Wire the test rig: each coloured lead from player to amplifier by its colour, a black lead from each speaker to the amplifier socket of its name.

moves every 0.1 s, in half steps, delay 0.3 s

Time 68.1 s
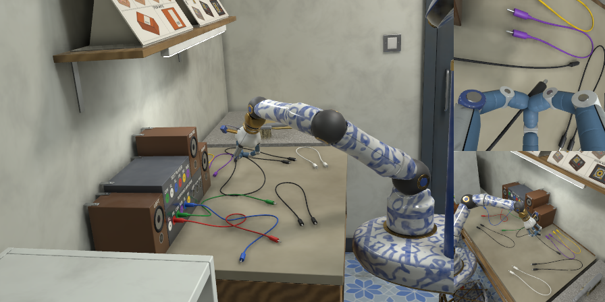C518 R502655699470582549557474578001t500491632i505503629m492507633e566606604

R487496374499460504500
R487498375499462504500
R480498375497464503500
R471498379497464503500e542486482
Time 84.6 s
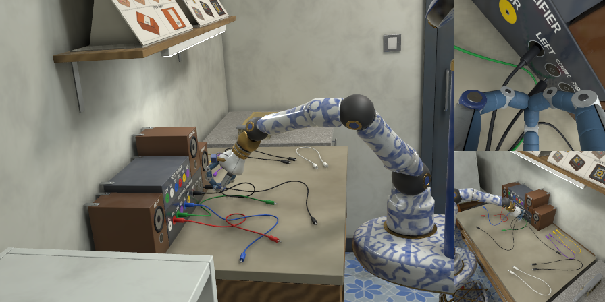C518 R478661645439578513492478597001t500492633i506503629m493507633e582595593

R487500502499494502500
R484500503499494502500
R486500504
R491504503
R494506504
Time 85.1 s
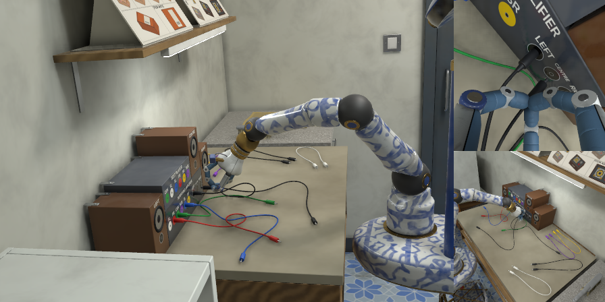C518 R477661646438578511490478597001t500492633i506503629m493507633e582595594

R494504504
R494504504
R494504504
R494502504
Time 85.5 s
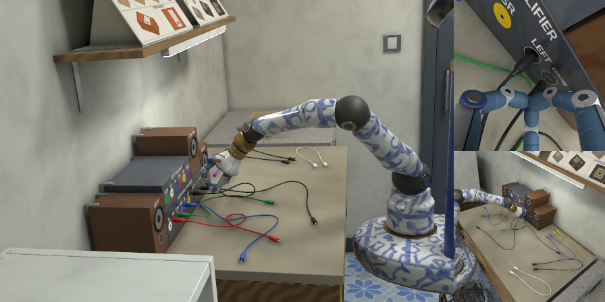C518 R475662646438578510489478597001t500492633i506503629m493507633e579596595

R493498502
R492498499
R492498499
Rt500510493
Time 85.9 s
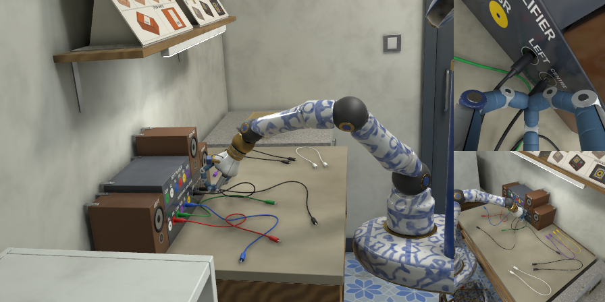C518 R474663647438578510489478597001t500492633i506503629m493507633e578596596

Rm513490488
hold
Rt500512491i489494491m516488485
R495500503t500519483i481489481m524483473
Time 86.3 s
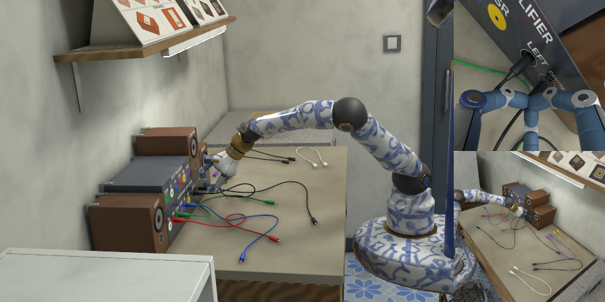C518 R473663647438578510489478597001t500492633i506503629m493507633e578597596

R493500502t500523478i477487473m528481464
R491500503
R488502504t500523478m529481463
R484502503i477486474
R484504503
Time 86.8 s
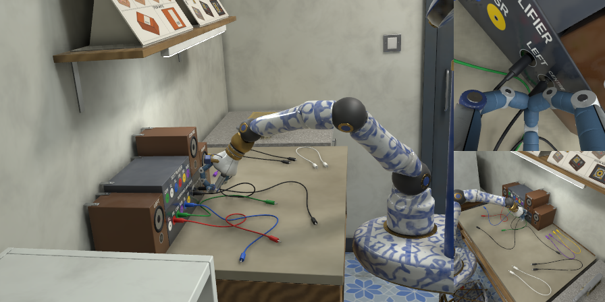C518 R473663647438578510489479597000t500492632i505503629m493507633e578597596

R486502504
R482502503
hold
R484502503
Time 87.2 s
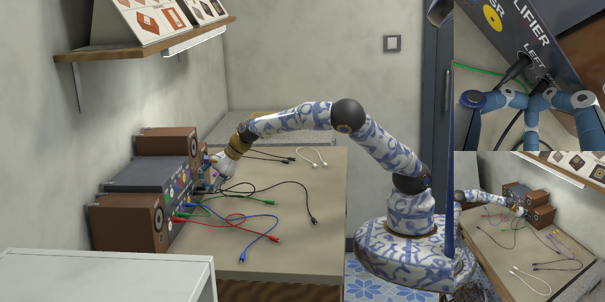C518 R472663647438578510489478597000t500492632i505503629m493507633e576598597

R491502501
R498500499
R503498499
R504498499
R504498499t500524478m529480463
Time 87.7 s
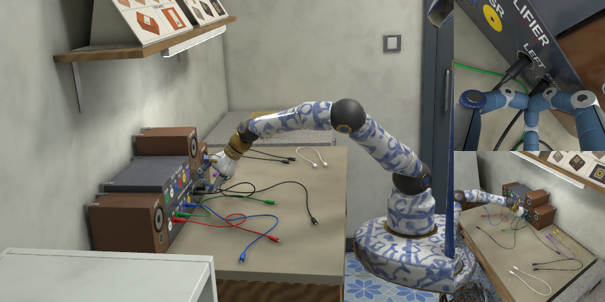C518 R472663647438578510489478597000t500492632i505503629m493507633e576598597

R504498499i476486473
Rm529480462
Rt500524477i476485472
hold
